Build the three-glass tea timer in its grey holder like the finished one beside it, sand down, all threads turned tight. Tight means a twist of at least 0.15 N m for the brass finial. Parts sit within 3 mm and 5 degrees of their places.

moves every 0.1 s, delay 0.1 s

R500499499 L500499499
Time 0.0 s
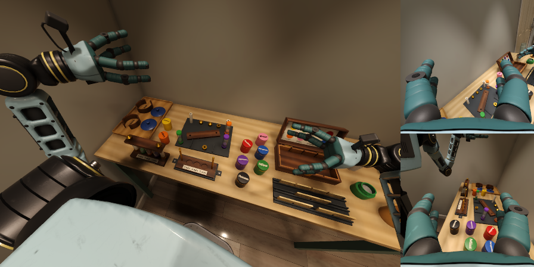C550 R570584305403512522521485597112t519434631i519566631m481566631r481434631e605594220 L456535344582507557554524419112t519566631i519434631m481434631r481566631e411603287

R500498499 L500498499
R500493499e500493501 L500493499e500493500
R500486499e500486500 L500486498e500486500
R500477498e500478501 L500477498e500478500
R500470498e500473501 L499470498e498471502
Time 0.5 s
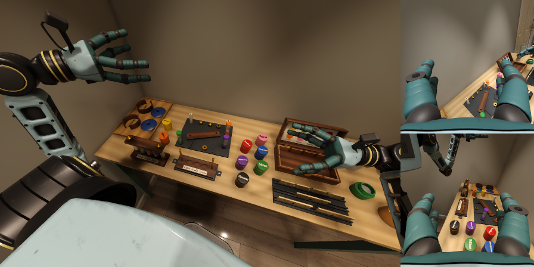C550 R570583305403512522521485597112t519434631i519566631m481566631r481434631e605594220 L456535344582507557554524419112t519566631i519434631m481434631r481566631e411603287

R500466498e501470501 L499466498e497467503
R499465499e501469502 L500465499e497467503
R499467499e500469501 L500467499e498468502
R500469499e500470501 L500469499e500470501
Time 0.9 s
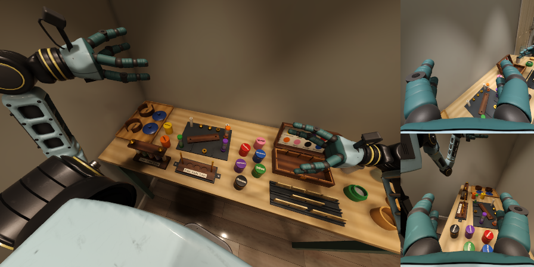C550 R570582305403512522521485597112t519434631i519566631m481566631r481434631e605593220 L456534344582507557554524419112t519566631i519434631m481434631r481566631e410602288

R500470499e500471501 L500470498e500471500
R500472499e500472501 L500471498e501472499
R500470498e500471501 L500470498e500471500
R500471498e500471500 L500471498e501471500
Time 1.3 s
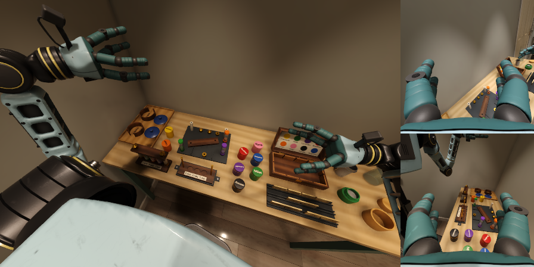C550 R570582305403512522521485597112t519434631i519566631m481566631r481434631e605593221 L456534344582507557554524419112t519566631i519434631m481434631r481566631e410602288

R500471498e500471501 L500471499e501471500
R500471499e500471501 L500471499e500471500
R500472499e500471501 L500471499e500472499
R500473499e499471501 L499473498e501473498
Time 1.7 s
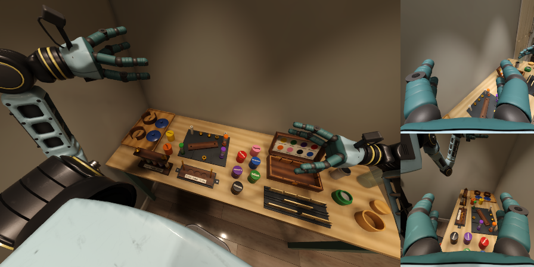C550 R570582305403512522521485597112t519434631i519566631m481566631r481434631e605593220 L457534344582507557554524419112t519566631i519434631m481434631r481566631e410602288

R500477499e499472500 L499477498e504476495
R500483498e499479500 L499483498e504482495
hold
hold
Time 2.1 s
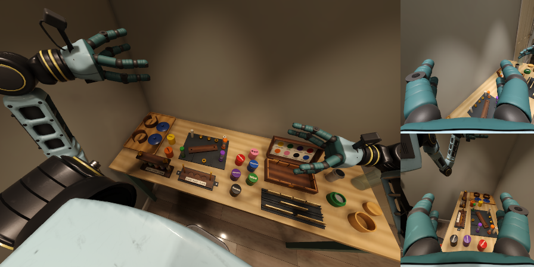C550 R570583305403512522521485597112t519434631i519566631m481566631r481434631e605594220 L456535344582507557554524419112t519566631i519434631m481434631r481566631e411603287

hold
hold
L500499499
L500503500498499500500
L500513506491497500500
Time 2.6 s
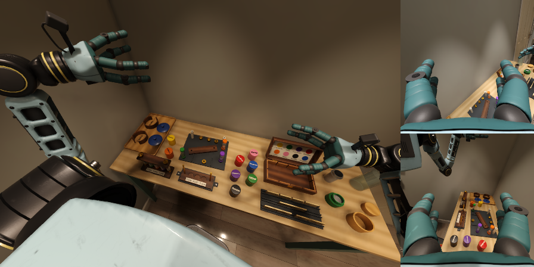C550 R570584305403512522521485597112t519434631i519566631m481566631r481434631e605594220 L456536344582507557554524419112t519566631i519434631m481434631r481566631e411603287

L500530513480493499500
L499552521466487498500e494503483
L496575526453479498500e492503476
L490598526443470498500
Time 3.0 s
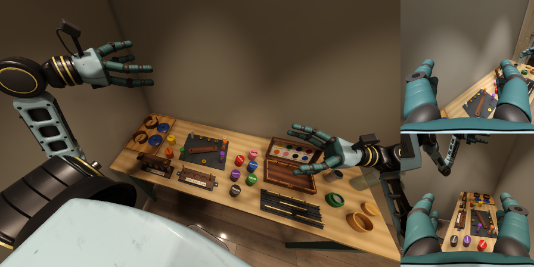C550 R570584305403512522521485597112t519434631i519566631m481566631r481434631e605594220 L456543348579516559558510419112t519566631i519434631m481434631r481566631e410604284

L482618520436460498500
L473635508434449500500e485498453
L469646496440444503500e486495449
L486638496461458510500e492497454
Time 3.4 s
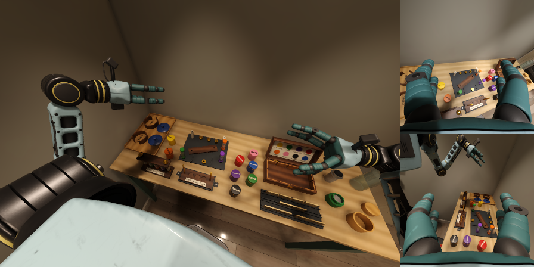C550 R570584305403512522521485597112t519434631i519566631m481566631r481434631e605594220 L452577355558554562582466453112t519566631i519434631m481434631r481566631e407605273

L515621500487481515500
L544600502507505519500
L563584497518520519500
L572568487522527518500
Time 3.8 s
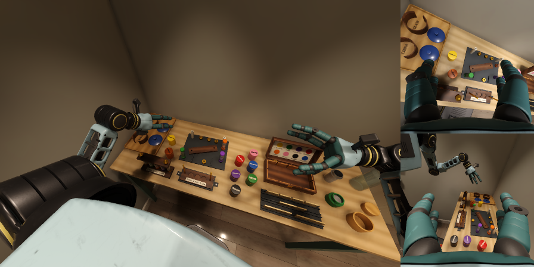C550 R570584305403512522521485597112t519434631i519566631m481566631r481434631e605594220 L452617356530576557595468492112t519566631i519434631m481434631r481566631e407605260

L574553478523530514500
R499499498 L570538473521529511500
L560524473518525508500
L545514479514519505500
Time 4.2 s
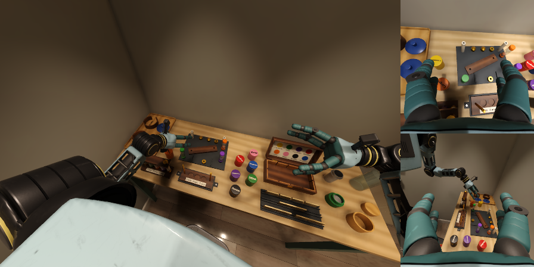C550 R570584305403512522521485597112t519434631i519566631m481566631r481434631e604594220 L473636352535568564591490461112t519566631i519434631m481434631r481566631e410607254

L528506486
hold
L505501497502503500500
L501500498
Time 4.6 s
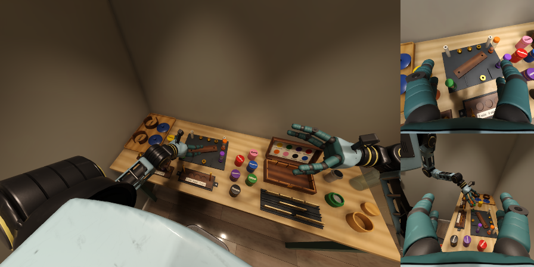C550 R570584305403512522521485597112t519434631i519566631m481566631r481434631e604594220 L485639347542562566584500446112t519566631i519434631m481434631r481566631e412608252

hold
hold
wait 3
L499499499
hold
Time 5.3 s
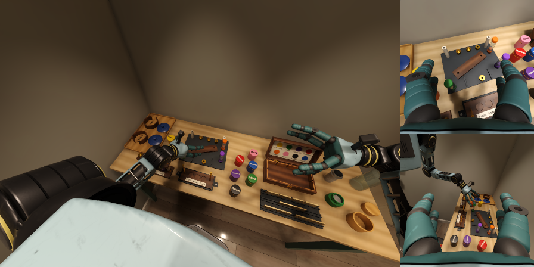C550 R570584305403512522521485597112t519434631i519566631m481566631r481434631e604594220 L485639347543562566584500445112t519566631i519434631m481434631r481566631e412608252

hold
L500496499t500498500i500502500m500503500r500498500
L502493499t500488500i500512500m500512500r500488500
L506496499i500512500m500512500
L510502499t500489500i500511500m500511500r500489500
L515512499t500489500i500511500m500511500r500489500
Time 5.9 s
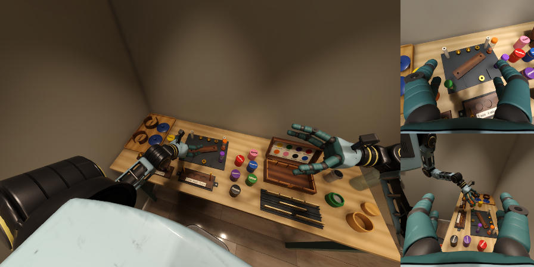C550 R570584305403512522521485597112t519434631i519566631m481566631r481434631e605594220 L486638347543562566584500445099t519557631i519442632m481442631r481558632e412608252

L517520500t500489500i500511500m500511500r500489500
L520528500t500489500i500511500m500511500r500489500
L522533500t500489500i500511500m500511500r500489500
L523537499t500489500i500511500m500511500r500489500
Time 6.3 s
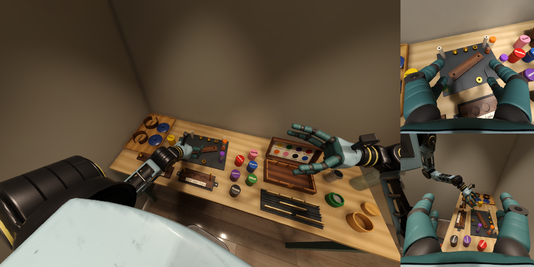C550 R570584305403512522521485597112t519434631i519566631m481566631r481434631e604594220 L491643347543562566584500445074t519544631i519454631m481454631r481546631e417611252

L523539499t500489500i500511500m500511500r500489500
L522537499t500488500i500511500m500511500r500489500
L521535499t500489500i500512500m500512500r500488500
L518531499t500494500i500507500m500505500r500493500
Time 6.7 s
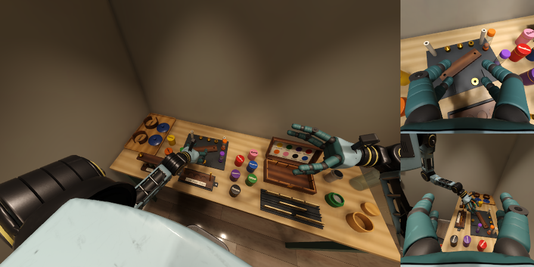C550 R570584305403512522521485597112t519434631i519566631m481566631r481434631e604594220 L498655347543562566584500445049t519531631i519466632m481466632r481534632e425615252

L516527499t500496500i500506500m500506500r500494500
L512522499t500496499i500504499m500504499r500496499
L510517499t500493498i500510497m500511497r500490497
L506511498t500500499i500502500m500502500r500498500
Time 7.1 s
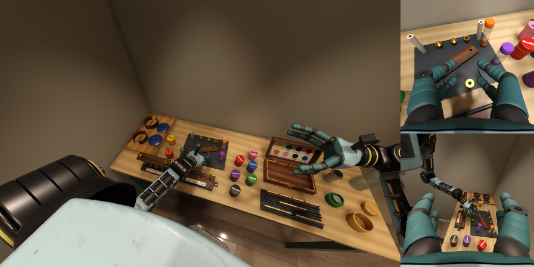C550 R570584305403512522521485597112t519434631i519566631m481566631r481434631e604594220 L503664347543561566584500445034t519524631i519474632m481474631r481526632e432617252

L503506499t500502500
L501502499
hold
hold
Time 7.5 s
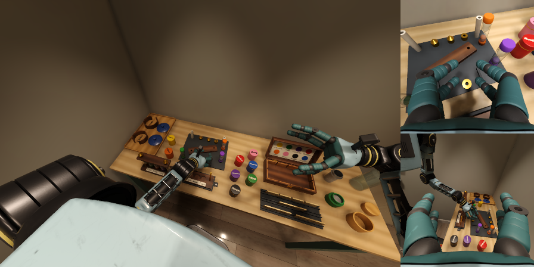C550 R570584305403512522521485597112t519434631i519566631m481566631r481434631e604594220 L505667347543562566584500445031t519523631i519476631m481476631r481524631e434617252

L499507500
L499515500
L499521500
L499523500
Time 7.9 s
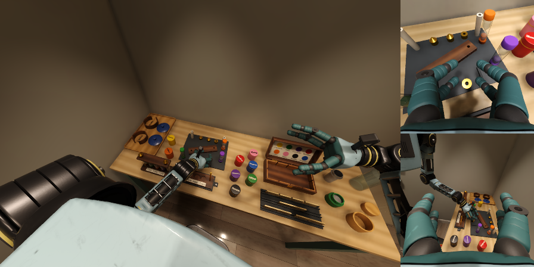C550 R570584305403512522521485597112t519434631i519566631m481566631r481434631e604594220 L505669347543562566584500445031t519524631i519476631m481476631r481524631e435617253

L499521499
L499518499e502502506
L499512499e501501505
hold
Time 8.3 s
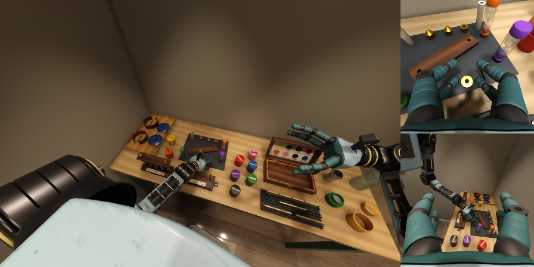C550 R570584305403512522521485597112t519434631i519566631m481566631r481434631e604594220 L505676347543562566584500445031t519524631i519476631m481476631r481524631e436618254

hold
hold
hold
Lt500496501i500506500m500506500r500494500
hold
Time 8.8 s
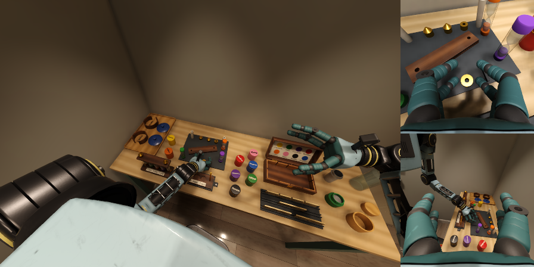C550 R570584305403512522521485597112t519434631i519566631m481566631r481434631e604594220 L505677347543562566584500445031t519524631i519476631m481476631r481524631e436618254

Lt500496501
Lt500494500i500506500m500506500r500494500
Lt500497499i500504499m500504499r500496499
Lt500495498i500507498m500508498r500492498
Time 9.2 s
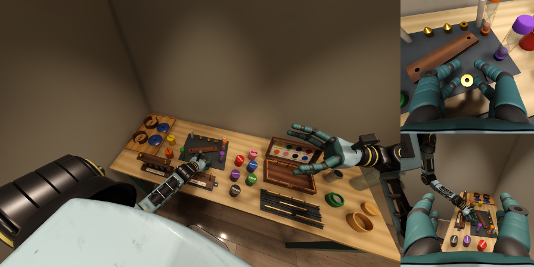C550 R570584305403512522521485597112t519434631i519566631m481566631r481434631e604594220 L505677347543562566584500445019t519518632i519483631m481482632r481518632e436618254

L499497499m500507497r500493497
L499488499
L499475499500502500500i500502499
L499459499500506500500
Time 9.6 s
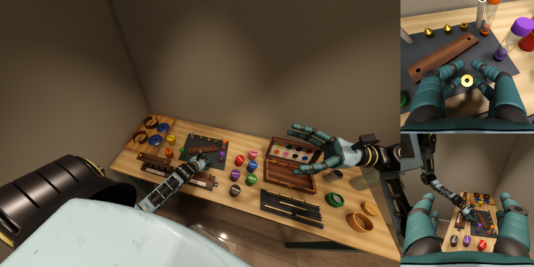C550 R570584305403512522521485597112t519434631i519566631m481566631r481434631e604594220 L505676347543562566584500445010t519514630i519488630m481483631r481517631e436618254

L501448496500511500500
L505444488500516500500
L510446476500519500500e456486521
L516455462500521499500
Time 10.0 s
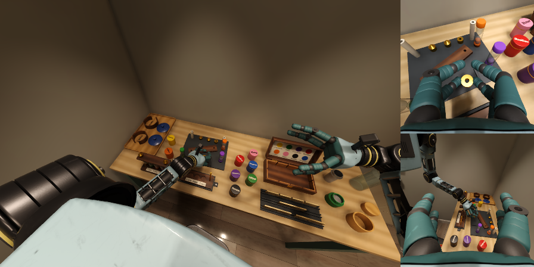C550 R570584305403512522521485597112t519434631i519566631m481566631r481434631e604594220 L506661346550562561577500437009t519514630i519489629m481483631r481517631e427616257

L520464451500521499500
L522474448500519499500
L521482449500517500500
L519488456500514500500
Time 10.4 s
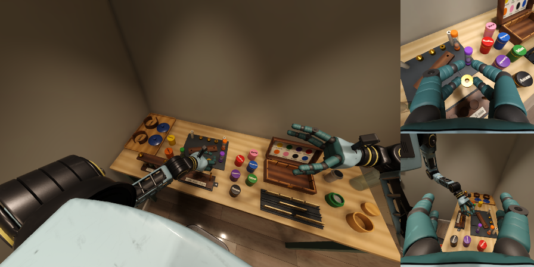C550 R570584305403512522521485597112t519434631i519566631m481566631r481434631e605594220 L512650332561562549563500422009t519514630i519489629m481483631r481517631e417612259

L515492465500511500500
L509495477
hold
hold
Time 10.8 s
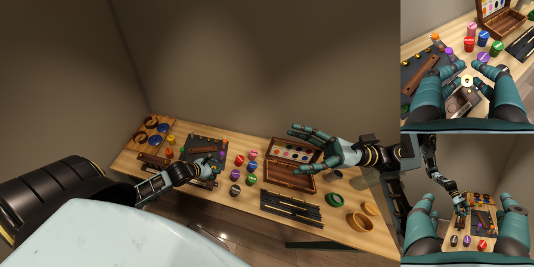C550 R570584305403512522521485597112t519434631i519566631m481566631r481434631e604594220 L516647322566562543554501416009t519514630i519489629m481483631r481517631e415611258

hold
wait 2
L498500498
L496501497
L493502495
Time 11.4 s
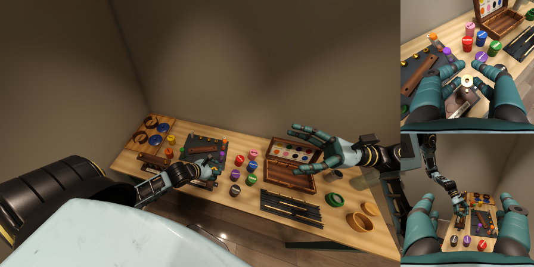C550 R570584305403512522521485597112t519434631i519566631m481566631r481434631e604594220 L516647321567562542553500415009t519514630i519489629m481483631r481517631e414610258

L491503494
L490505494
L492506495
L494506496
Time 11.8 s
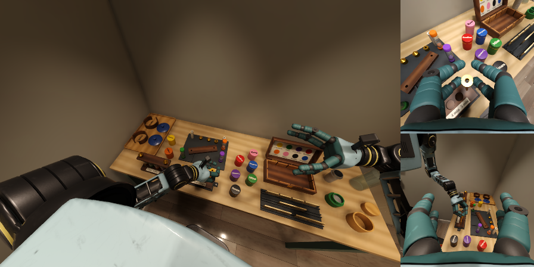C550 R570584305403512522521485597112t519434631i519566631m481566631r481434631e604594220 L514648319567562542553500415009t519514630i519489629m481483631r481517631e412609257

L497507497
L498507498
L499508499
hold
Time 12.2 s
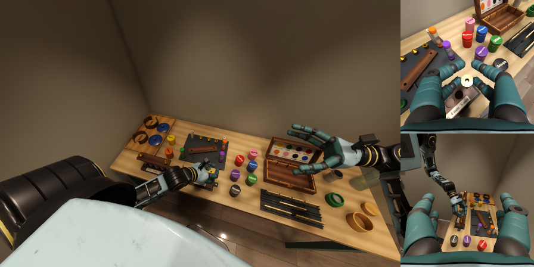C550 R570584305403512522521485597112t519434631i519566631m481566631r481434631e604594220 L513651319567562542553500415009t519514630i519489629m481483631r481517631e412608256

hold
hold
hold
hold
L499508499
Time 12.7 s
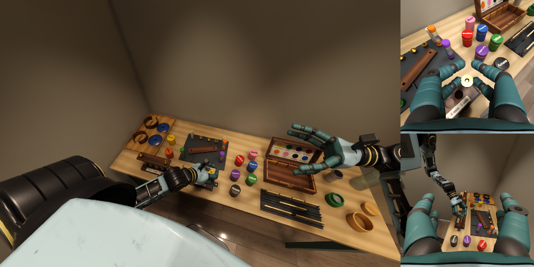C550 R570584305403512522521485597112t519434631i519566631m481566631r481434631e604594220 L513652319567562542553500415009t519514630i519489629m481483631r481517631e412608256

L499518499
L499529499
L499537499
L499540499
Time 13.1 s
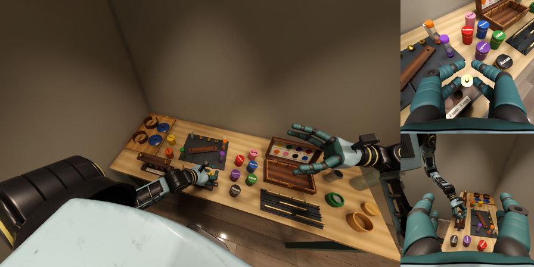C550 R570584305403512522521485597112t519434631i519566631m481566631r481434631e604594220 L513657319567562542553501415009t519514630i519489629m481483631r481517631e413609255

L499540499
L499535499
L499530499
L499524499
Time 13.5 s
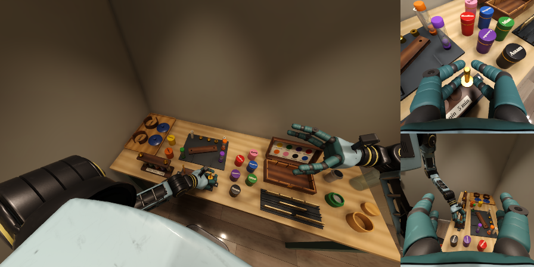C550 R570584305403512522521485597112t519434631i519566631m481566631r481434631e604594220 L513669319567561542553500415009t519514630i519489629m481483631r481517631e415611256

L499518499
L499511499
L499506499
hold
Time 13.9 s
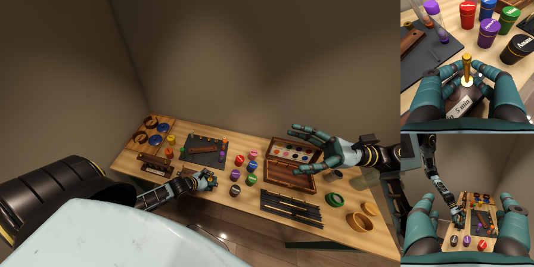C550 R570584305403512522521485597112t519434631i519566631m481566631r481434631e604594220 L513675319567562542553500415009t519514630i519489629m481483631r481517631e417612256

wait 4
Lt500501500i500499500m500505498r500495498
Lt500505500i500494501m500500499r500500499
Lt500510501i500488502m500494500r500506500
Lt500510502i500487502m500492501r500508501
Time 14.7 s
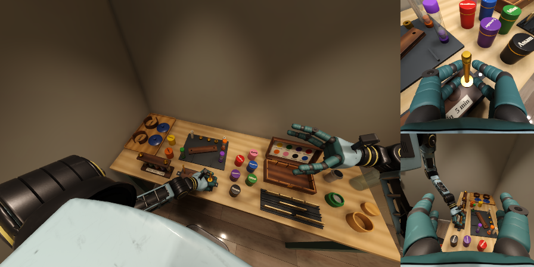C550 R570584305403512522521485597112t519434631i519566631m481566631r481434631e604594220 L513675319567562542553500415014t519517630i519487630m481482631r481518630e418612257

Lt500507501m500492501r500509501
Lr500505500
Li500497500m500495500
Lm500496500
L499493500e495498505
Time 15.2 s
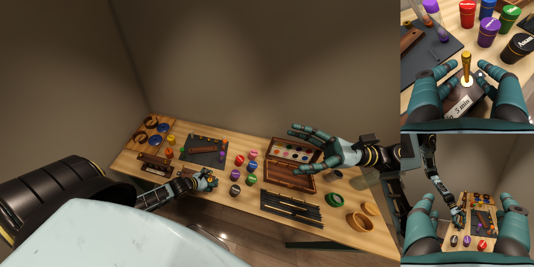C550 R570584305403512522521485597112t519434631i519566631m481566631r481434631e604594220 L513675319567562542553500415034t519525631i519475631m481475631r481526631e418612257

L499481500e491496504
L499464500m500501500e487494502
L500448499e486492498
L500437500m500502500e486492499
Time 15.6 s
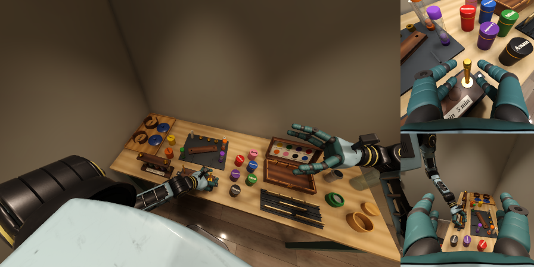C550 R570584305403512522521485597112t519434631i519566631m481566631r481434631e604594220 L513671319566562542553500415035t519525631i519474631m481472631r481526631e416611257

L502432503e489493503
L505437511e495498513
L510447523e505504524
L517462537e516510537
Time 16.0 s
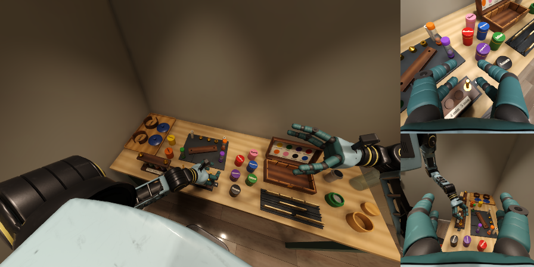C550 R570584305403512522521485597112t519434631i519566631m481566631r481434631e604594221 L514652320566562542553500415035t519525631i519474631m481474631r481526631e412609258

L523477551e526513547
L527490562e533513553
L529498567
L530503569
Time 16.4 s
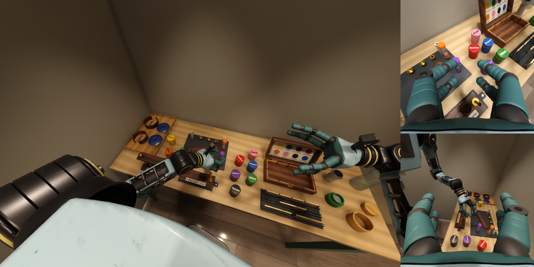C550 R570584305403512522521485597112t519434631i519566631m481566631r481434631e604594220 L520643333566562542553500415035t519525631i519474631m481474631r481526631e418612270

L530505569
L528506566
L526507560
L521509551500500500500
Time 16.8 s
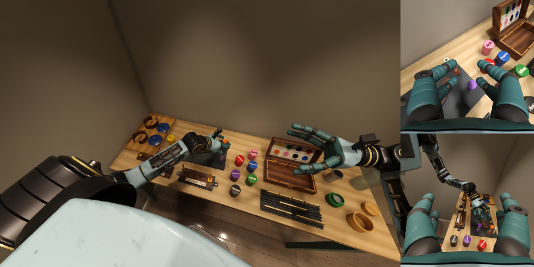C550 R570584305403512522521485597112t519434631i519566631m481566631r481434631e604594220 L529644354567562542553500415035t519525631i519474631m481474631r481526631e431613286

L517511540
L511511527
L506508514
hold
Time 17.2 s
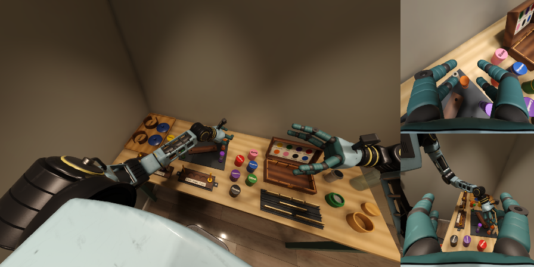C550 R569584305403512522521485597112t519434631i519566631m481566631r481434631e604594220 L535647368567562541553500415035t519525631i519474631m481474631r481526631e441611295

hold
L499500500
hold
hold
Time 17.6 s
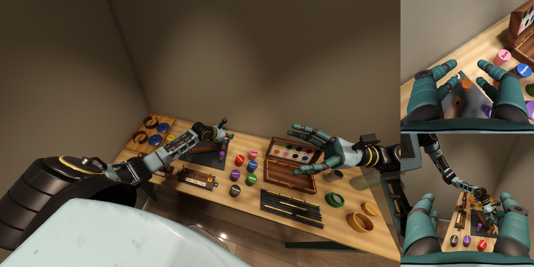C550 R570584305403512522521485597112t519434631i519566631m481566631r481434631e604594220 L536648370567562542553500415035t519525631i519474631m481474631r481526631e442611296

L499508499
L499515499
L499522499
L500523499
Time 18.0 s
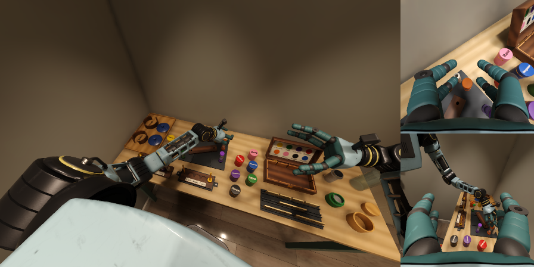C550 R569584305403512522521485597112t519434631i519566631m481566631r481434631e604594220 L536651370567562541553500415035t519525631i519474631m481474631r481526631e442611296

L499521499
L499517499
L499511499
hold
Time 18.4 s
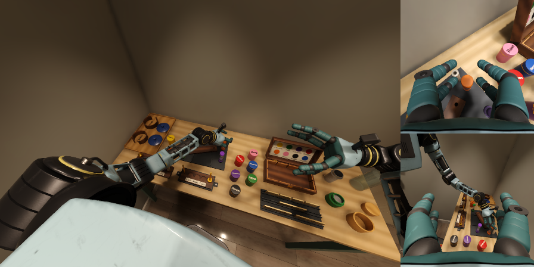C550 R569584305403512522521485597112t519434631i519566631m481566631r481434631e604594220 L536657370567562541553500415035t519525631i519474631m481474631r481526631e444611296

hold
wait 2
Lt500495500i500505500m500505500r500496500
hold
Lt500495500i500505500m500505500r500496500
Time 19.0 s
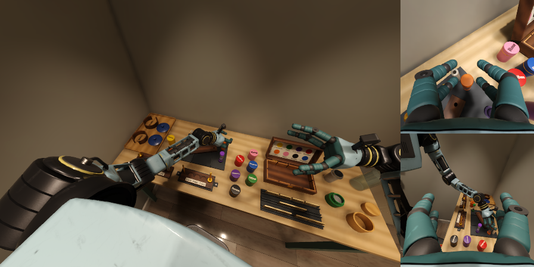C550 R570584305403512522521485597112t519434631i519566631m481566631r481434631e604594220 L536659370567562542553500415031t519523631i519476631m481476631r481524631e444611296

Lt500495500i500505500m500505500r500496500
Li500504500m500505500r500496500
Lr500496500
Lt500498499i500503499m500503499
